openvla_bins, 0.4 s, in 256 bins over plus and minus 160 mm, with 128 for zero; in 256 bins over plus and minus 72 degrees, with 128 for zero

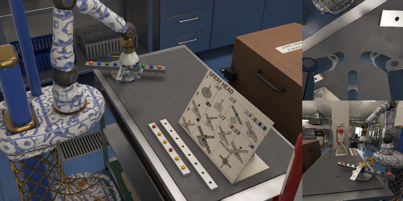R -101 -111 1854, 2 79 61, 57 -51 64, 33, tips 0 -24 147, 21 13 147, -22 13 147. Base. Camera 1206, 0 -79 -61

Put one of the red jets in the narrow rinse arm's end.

164 182 100 128 127 129 28 128 132 126 123 125 125 133 125 126 128 128 128
